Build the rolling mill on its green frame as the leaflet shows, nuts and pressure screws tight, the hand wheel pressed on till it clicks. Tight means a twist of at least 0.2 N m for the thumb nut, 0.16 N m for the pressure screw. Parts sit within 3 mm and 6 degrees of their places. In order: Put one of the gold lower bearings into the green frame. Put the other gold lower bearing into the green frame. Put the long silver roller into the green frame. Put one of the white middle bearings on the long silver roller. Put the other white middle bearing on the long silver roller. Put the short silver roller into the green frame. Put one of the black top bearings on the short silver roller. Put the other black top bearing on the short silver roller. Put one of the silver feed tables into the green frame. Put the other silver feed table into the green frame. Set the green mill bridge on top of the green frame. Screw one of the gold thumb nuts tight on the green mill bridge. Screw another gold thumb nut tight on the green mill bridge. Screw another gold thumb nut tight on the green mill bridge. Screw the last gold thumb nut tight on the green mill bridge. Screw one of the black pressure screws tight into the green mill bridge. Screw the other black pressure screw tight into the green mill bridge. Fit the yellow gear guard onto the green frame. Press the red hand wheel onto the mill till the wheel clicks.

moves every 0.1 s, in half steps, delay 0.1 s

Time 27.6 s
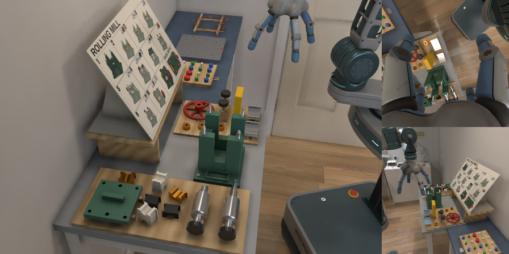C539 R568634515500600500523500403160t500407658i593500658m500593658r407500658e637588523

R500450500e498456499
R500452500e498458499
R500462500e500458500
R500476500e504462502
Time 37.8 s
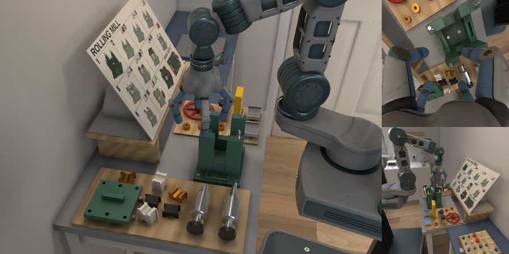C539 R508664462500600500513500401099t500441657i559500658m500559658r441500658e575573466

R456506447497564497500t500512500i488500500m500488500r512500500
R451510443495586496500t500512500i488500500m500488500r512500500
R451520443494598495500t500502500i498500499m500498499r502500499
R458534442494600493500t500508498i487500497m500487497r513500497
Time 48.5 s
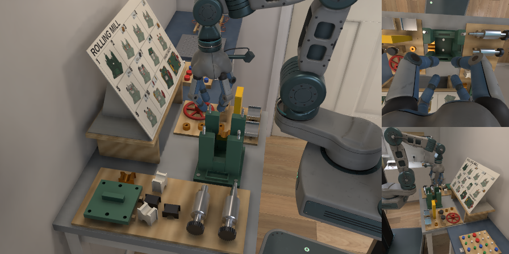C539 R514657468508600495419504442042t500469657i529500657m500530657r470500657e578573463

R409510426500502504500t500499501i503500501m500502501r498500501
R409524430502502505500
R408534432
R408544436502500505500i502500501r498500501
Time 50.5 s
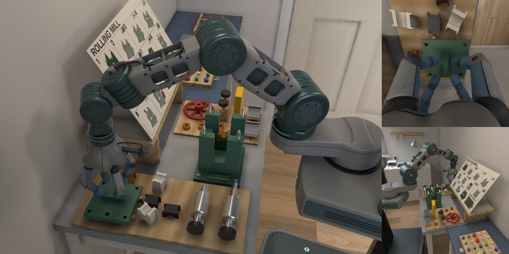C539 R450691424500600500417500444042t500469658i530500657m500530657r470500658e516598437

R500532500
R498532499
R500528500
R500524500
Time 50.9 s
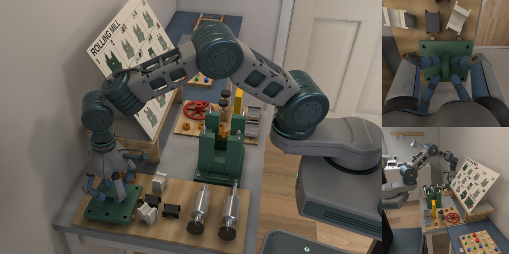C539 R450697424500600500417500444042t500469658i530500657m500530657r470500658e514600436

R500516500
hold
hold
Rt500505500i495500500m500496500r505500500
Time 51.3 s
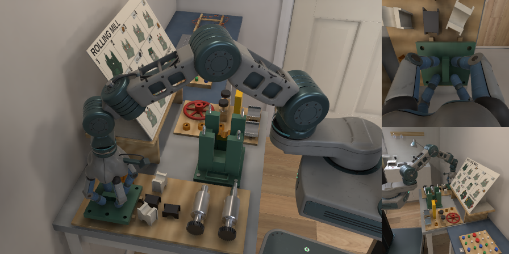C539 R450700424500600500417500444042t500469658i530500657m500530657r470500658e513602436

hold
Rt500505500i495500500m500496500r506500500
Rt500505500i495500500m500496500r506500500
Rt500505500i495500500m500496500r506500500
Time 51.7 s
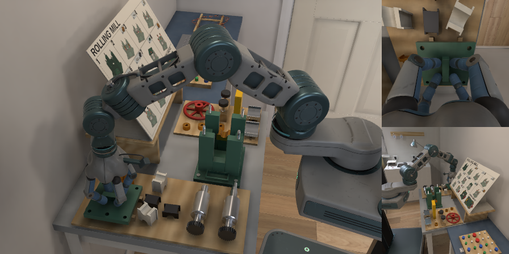C539 R450700424500600500417500444033t500475658i525500657m500526657r475500658e513602436

Rt500505500i498500500m500496500r506500500
Rt500501500i501500500m500496501r501500500
Rt500505497i491500496m500493497r508500496
Rt500514493i477500489m500480490r521500489
Rt500521488i466500480m500469480r533500479
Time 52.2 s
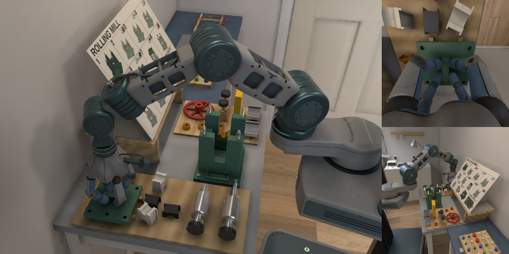C539 R450700424500600500417500444025t500479657i523500657m500523658r479500658e513602436

Rt500522487i466500478m500468479r534500477
Rt500521488
Rr533500478
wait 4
R502496501
hold
hold
R500496500
hold
hold
R499490488
R495486478
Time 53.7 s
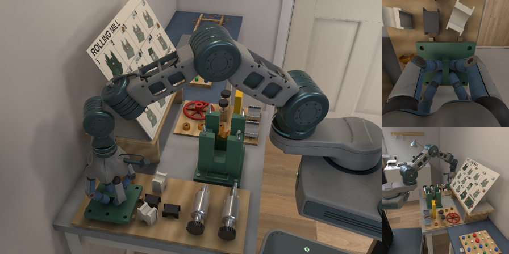C539 R450700424500600500417500444021t500481656i521500657m500521656r481500657e513602436

R495492472
R497498477
R497500488
hold
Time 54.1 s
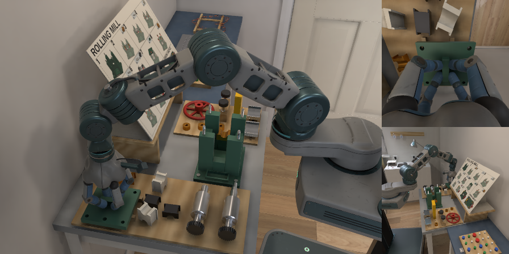C539 R449699419500600500417500444021t500481656i521500657m500521656r481500657e513603433

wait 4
R502496501
hold
hold
R500500500t500515492i474500485m500475486r526500485
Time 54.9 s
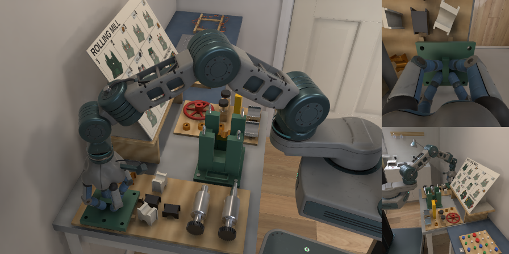C539 R449700418500600500417500444021t500481656i521500657m500521656r481500657e512603433

Rt500505498i491500496m500491496r509500496
Rt500499500i501500500m500501500r499500500
Rt500497500i503500500m500503500r497500500
Rt500496500i505500500m500505500r496500500
Rt500492500i508500500m500508500r491500500
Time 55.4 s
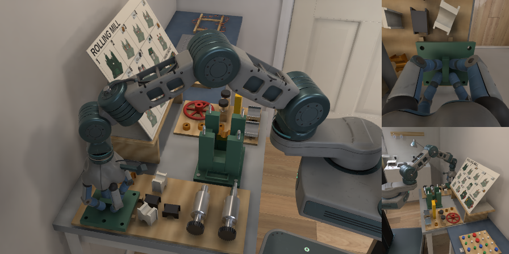C539 R449700418500600500417500444026t500478657i523500657m500523657r478500658e512603433

Rt500491500i508500500m500508500r490500499
Rt500494501i504500500m500504500r494500500
R502498501t500498501r498500500
R502484501i499500500
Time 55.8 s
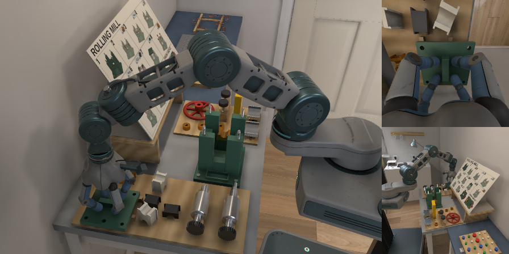C539 R449700418500600500417500444043t500469657i531500657m500531657r469500657e512603433

R502468501
R500460500
R500462500
R500476500
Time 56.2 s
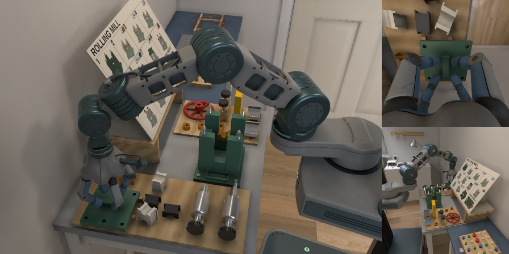C539 R449694418500600500417500444043t500469658i531500657m500531657r469500657e514601433

hold
hold
hold
hold
R500486520t500494500i507500500m500506500r494500500
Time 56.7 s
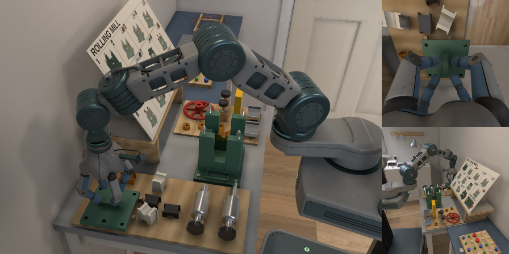C539 R449691418500600500417500444043t500469658i530500657m500531657r469500657e515600433

R502472540500508500500
R502462554502536501500i505500500
R503464552503568499500
R501472538507590499500
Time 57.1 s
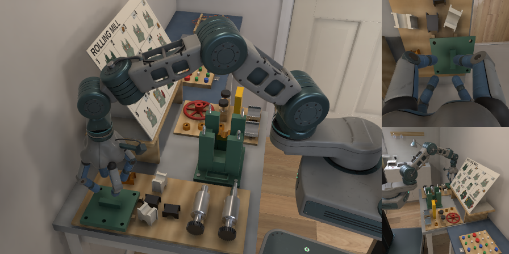C539 R449686425500600501411500454054t500464658i536500657m500536657r464500657e516597437

R500480529511600500500
R500482520514600502500
R500484520518596504500
R501488513518572504500
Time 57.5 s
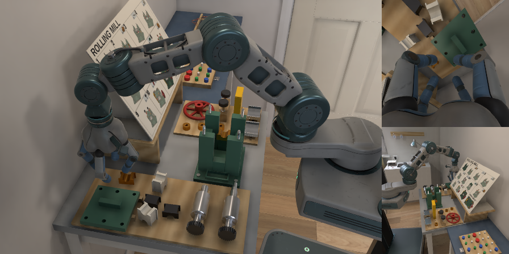C539 R450681432502600507402500522055t500463658i537500657m500537657r463500657e517596436

R501494507514544502500
R501496507513528501500
R501496507513526501500
R501496507513526501500
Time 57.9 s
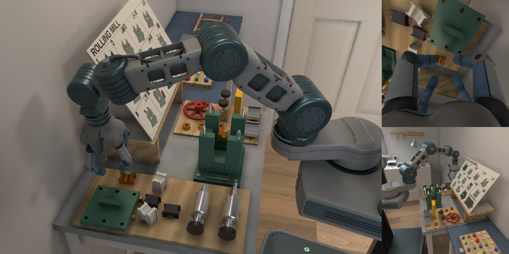C539 R450679435504599516419494558055t500463658i537500657m500537657r463500657e515598430

R501496507514526502500
R504504506513524501500e472564461
R506520507511522500500e480552467
R509534515511518500500e497514468
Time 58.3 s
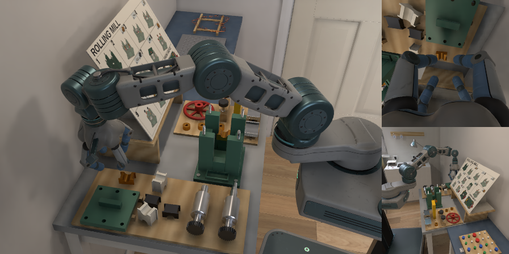C539 R450678437506597523431488572055t500463658i537500657m500537657r463500657e511607424

R511538518509514500500e512496473
R512544517504508502500e519492482
R511550520499502502500e521490496
R511552520496498505500
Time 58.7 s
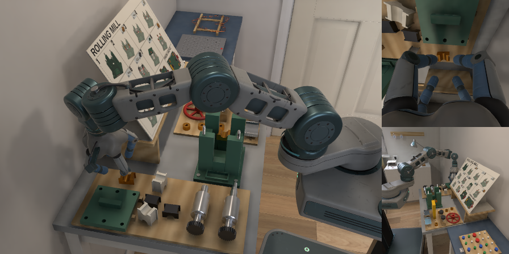C539 R452686440509596527440484578055t500463658i537500657m500537657r463500657e511609419

R510550518492498507500
R508538512493500506500
R504516506
hold
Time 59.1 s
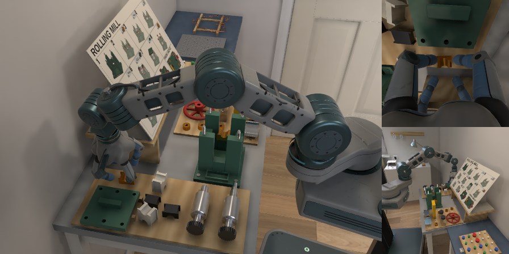C539 R454697444506597523440485579055t500463658i537500657m500537657r463500657e515607421

hold
hold
R504518506494498504500
R508534512490498507500
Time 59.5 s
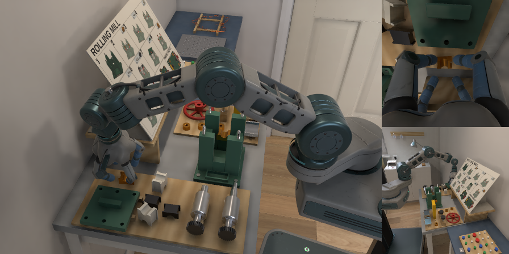C539 R454697444506597523440485579055t500463658i537500657m500537657r463500657e515607421

R509538513491500505500
R506534511494500504500
R505528509497494501500
R506518507498488499500
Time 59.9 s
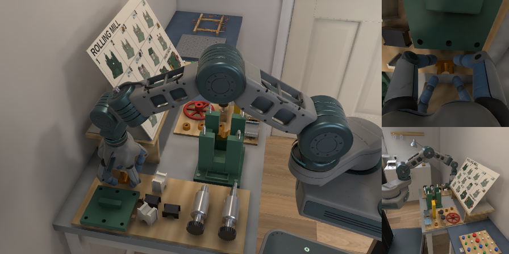C539 R455704446502598517440487579055t500463658i537500657m500537657r463500657e516607424

R503508503
R499502502
hold
Rt500505500i495500500m500496500r505500500
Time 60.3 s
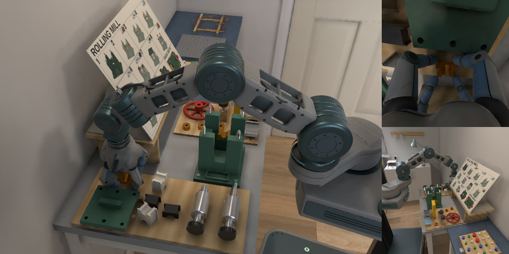C539 R456707447502599517436488576055t500463658i537500657m500537657r463500657e516607425

hold
Rt500505500i495500500r505500500
Rt500505500i495500500m500496500r499500500
Rt500501500i501500500m500496500r499500500
Rt500502499i497500499m500497499r505500499
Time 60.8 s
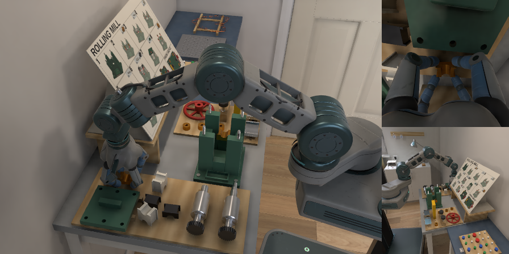C539 R456707447502599517436488576046t500469658i532500658m500534657r466500658e516607425

Rt500505498i492500497m500493497r511500497
Rt500508496i487500495m500489495r514500495
Rt500508497m500489496
hold
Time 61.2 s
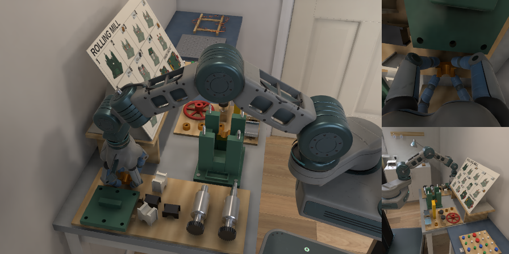C539 R456707447502599517436488576043t500470657i531500657m500532657r468500657e516607425

hold
hold
R510486492
R519472482502500501500
R523462478
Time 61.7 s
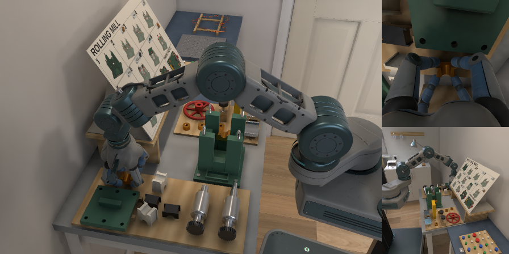C539 R457705446502599517436488576042t500471657i530500657m500531656r468500657e517606425

R522464481503500499500
R514476489
hold
hold
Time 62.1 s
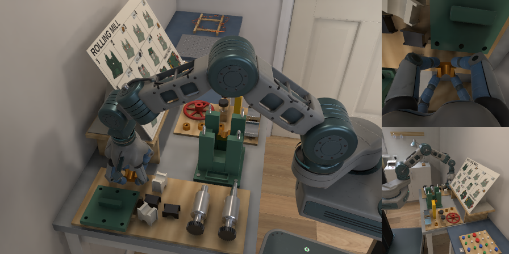C539 R460699442501598518436487576042t500471657i530500657m500531656r468500657e521601421

hold
hold
R512482497
R527462494
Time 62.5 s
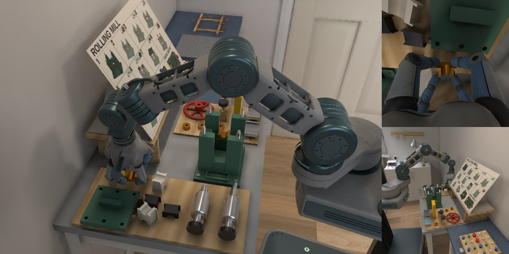C539 R461699442502598518436487576042t500471657i530500657m500531656r468500657e521601421

R548436491
R563418491498502499500e569446483
R574410492498504499500
R579410496498504499500t500506498m501490497
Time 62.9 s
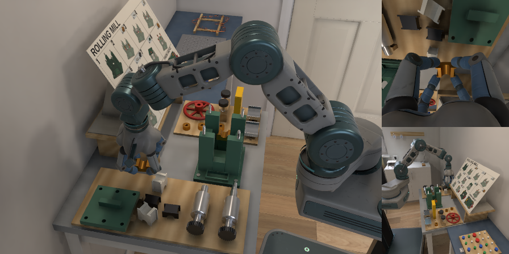C539 R471685440501598517436487576042t500471657i530500657m500531656r468500657e532592418

R584414503499506497500m501490497
R587418511499506497500m501490497
R593426518499506497500m502490497
R600438526499506497500m502490497
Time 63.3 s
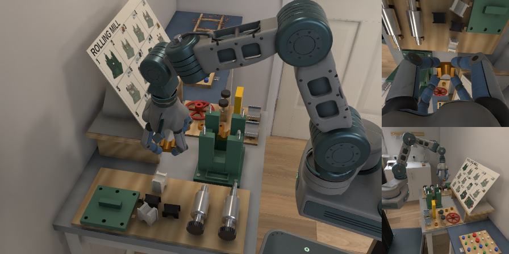C539 R489667441501599517439488578042t500471657i530500657m500531657r469500657e551580416

R604460536499506497500m502490497
R605482545497508497500m502490496
R598514551497508497500m502490496
R584540551499508497500m502490496
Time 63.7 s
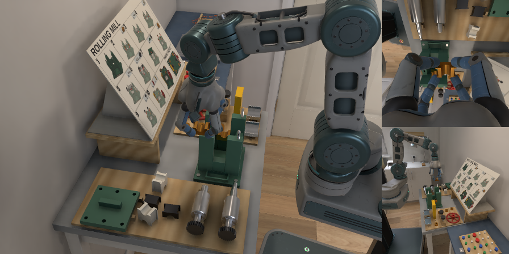C539 R511661449503599515443489581042t500471657i530500657m500531657r469500657e570574414

R559548540m502491497
R537540525m502491497
R516522514498502499500m502491497
R506506505m502490496
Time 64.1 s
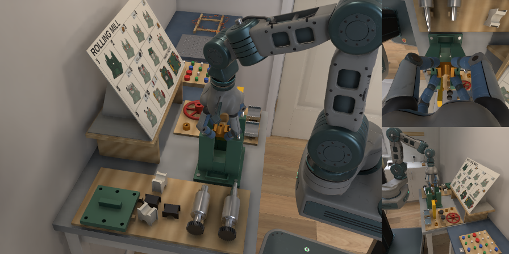C539 R522670456504599514445490583042t500471657i530500657m500531657r469500657e575573415

Rm502490496
Ri488500496m502490496
Rm502491497
R498504499m502491497r511500496
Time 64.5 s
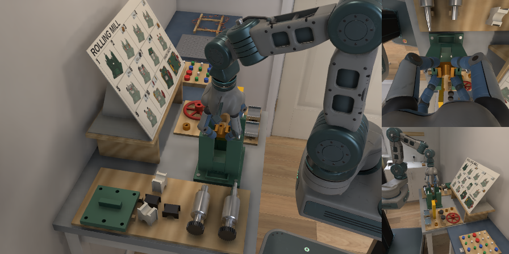C539 R522670456504599514446491583041t500471657i530500657m500531656r469500657e575573415

R500510500m502490497
R500518500499500502500m502490496
R500522500m502490496
R500530500499500502500m502490496
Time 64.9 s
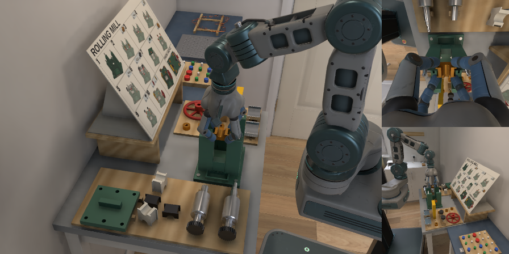C539 R522673456503599513446491583042t500471657i530500657m500531657r469500657e574574415

R500542500m502490496
R500550500m502490496
R500552500m503490496
R500548500i488500495m503490496
